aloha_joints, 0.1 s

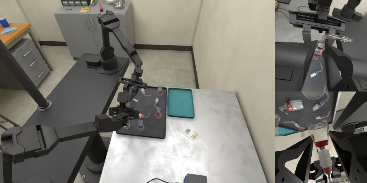R joints 48 30 90 72 40 -98, 353 44 130, -7 83 -55, -100 -9 0, 35. L joints 38 15 103 71 49 78, 354 49 189, -9 -85 -52, -99 10 0, 17. Camera 566 -437 819, -21 64 -74, 97 25 -5
[0.671, 0.254, 1.803, 1.245, 0.863, 1.369, 0.25, 0.842, 0.521, 1.569, 1.265, 0.690, -1.711, 0.53]

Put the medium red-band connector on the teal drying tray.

[0.671, 0.254, 1.801, 1.239, 0.865, 1.377, 0.18, 0.843, 0.521, 1.569, 1.266, 0.690, -1.710, 0.46]
